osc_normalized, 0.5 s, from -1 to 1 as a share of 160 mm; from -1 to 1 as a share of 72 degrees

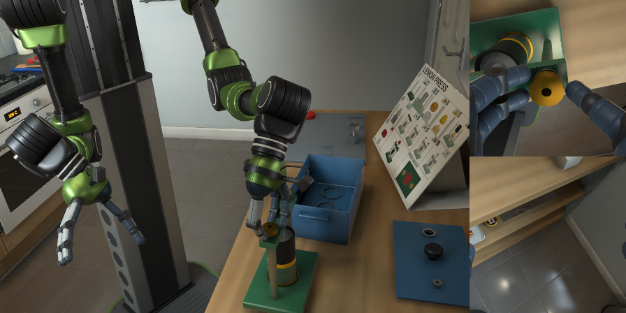R 455 -356 213, 67 -24 -71, 1 -95 32, 126, tips 0 -75 146, 12 74 147, -12 74 147. L 644 -114 205, 0 0 -100, 19 -98 0, 31, tips 0 24 146, 12 -23 147, -12 -23 147. Base. Camera 1102 -579 707, -67 58 -47, 69 72 -9

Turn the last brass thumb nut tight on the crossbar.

[0.000, -0.003, -0.001, 0.000, 0.000, 0.000, -1.00, 0.000, 0.000, 0.000, 0.000, 0.000, 0.000, 0.000, 0.000, 0.000, 0.000, -0.001, 0.003, -0.001, -0.004, -0.144, 0.92, 0.000, -0.143, -0.057, 0.000, 0.110, -0.038, 0.000, 0.114, -0.037, 0.000, 0.000, 0.000]
